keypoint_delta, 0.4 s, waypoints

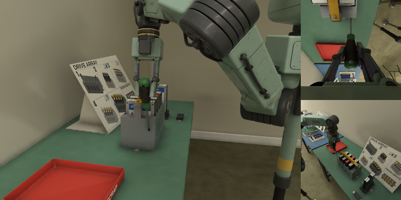R -13 164 695, -5 97 -23, 98 0 -20, 31. Base. Camera 385, 0 27 96, 100 -1 0

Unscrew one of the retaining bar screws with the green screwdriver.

R503487517536505528477505540 B500500500
